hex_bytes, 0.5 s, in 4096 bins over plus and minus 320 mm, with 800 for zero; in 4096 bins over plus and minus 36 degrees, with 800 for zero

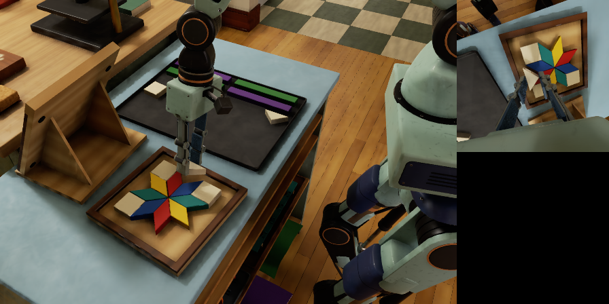R -79 613 608, -11 98 -16, -55 -20 -81, 31. Base. Camera 689, 0 70 72, 100 0 0

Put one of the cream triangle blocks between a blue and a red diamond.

80280D8227EE7FF7FECE9800800800
